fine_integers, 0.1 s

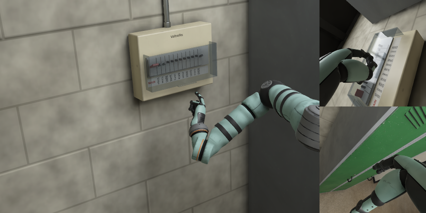R 278 44 1581, 0 0 -100, 100 0 0, 81, tips 13 -10 103, 18 89 104, 3 90 105. L 377 642 1285, 70 71 10, -31 43 -85, 0, tips 28 -66 79, 24 -92 102, 4 -34 54. Camera -1021 362 1803, 91 25 -34, 24 -97 -7
27755,4420,158136,22209,22217,-32,8060,1259,-1032,10330,1784,8896,10429,337,8961,10529,37693,64203,128479,-11533,9102,-1845,0,2791,-6570,7923,2387,-9214,10172,436,-3363,5385

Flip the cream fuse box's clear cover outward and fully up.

27757,4408,158131,22202,22211,-38,8060,1258,-1031,10331,1785,8896,10429,337,8961,10529,39809,66330,128161,-11081,8839,-1937,0,2803,-6542,7919,2391,-9303,10168,439,-3365,5375
